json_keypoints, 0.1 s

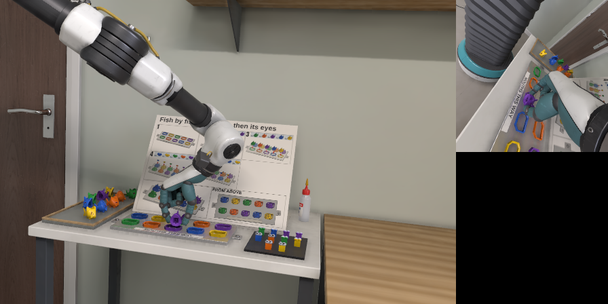R 201 -568 38, 5 0 -100, 19 98 1, 14, tips 15 26 124, 15 65 126, 7 45 63, -10 43 56, -22 42 51. Base. Camera -756 -734 336, 99 5 -13, 6 -100 6
{"arm": {"points": [195.0, -568.2, 157.9, 198.0, -585.3, 38.0, 204.6, -551.5, 38.3], "thumb": [15.0, 25.7, 124.2], "index": [15.2, 65.2, 125.6], "middle": [6.5, 45.2, 62.8], "ring": [-10.0, 43.4, 55.8], "little": [-21.9, 42.1, 51.1]}, "base": [0.0, 0.0, 0.000]}

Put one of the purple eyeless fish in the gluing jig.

{"arm": {"points": [206.4, -562.2, 161.0, 202.8, -574.8, 41.2, 207.1, -554.6, 40.8], "thumb": [16.1, 38.2, 121.2], "index": [17.0, 51.7, 122.2], "middle": [6.5, 44.6, 62.6], "ring": [-10.1, 43.6, 55.5], "little": [-21.5, 42.2, 51.3]}, "base": [-0.1, -0.2, 0.000]}
